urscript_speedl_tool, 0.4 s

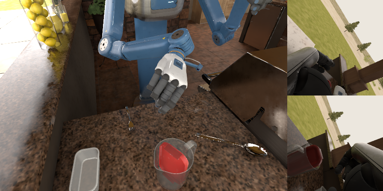R 31 383 390, -53 76 -38, 7 -40 -91, 24, tips 23 32 156, 24 93 157, 9 62 105, -14 57 94, -31 56 84. L 352 81 704, -88 4 -47, -47 -19 86, 136, tips 21 15 175, 30 -148 177, 6 -149 178, -18 -150 173, -40 -147 146. Camera 1510, -3 63 77, 100 4 0

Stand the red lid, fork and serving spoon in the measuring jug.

speedl(in_tool([-0.045, -0.100, 0.030, 0.25, 0.23, 0.63]), a=5) # right
rq_move(226) # right
set_thumb([0.000, 0.007, -0.001]) # right
set_index([0.003, -0.017, -0.005]) # right
set_middle([0.000, 0.000, -0.004]) # right
set_ring([0.000, 0.000, 0.000]) # right
set_little([0.000, 0.000, 0.000]) # right
speedl(in_tool([0.000, 0.000, 0.000, 0.00, 0.00, 0.00]), a=5) # left
rq_move(0) # left
set_thumb([0.000, 0.000, 0.000]) # left
set_index([0.000, 0.000, 0.000]) # left
set_middle([0.000, 0.000, 0.000]) # left
set_ring([0.000, 0.000, 0.000]) # left
set_little([0.000, 0.000, 0.000]) # left
